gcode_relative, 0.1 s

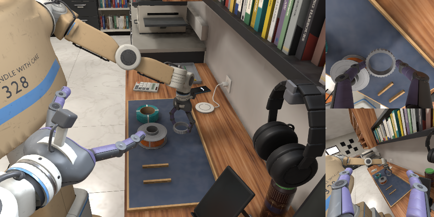R 378 -228 590, 16 98 -7, 90 -17 -39, 126, tips 0 -74 146, 0 74 147. L 479 407 115, 0 0 -100, 85 -53 0, 67, tips 0 45 146, 0 -39 147. Base. Camera 532 -587 850, -12 83 -54, 99 15 1

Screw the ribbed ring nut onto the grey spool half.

T2 G91 G1 X-16.2 Y-0.5 Z0.4 A0.0 B-0.1 C3.1 S53.0
